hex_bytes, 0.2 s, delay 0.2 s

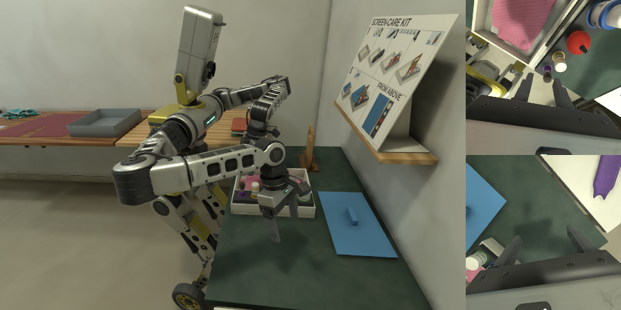R 110 468 449, 20 97 -16, -64 0 -77, 90. L 29 455 709, -22 97 -7, 27 0 -96, 40. Base. Camera 619, -3 49 87, 100 6 0

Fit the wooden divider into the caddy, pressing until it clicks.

8008008008008008002EEA1F74371F7A784669FA33800800800
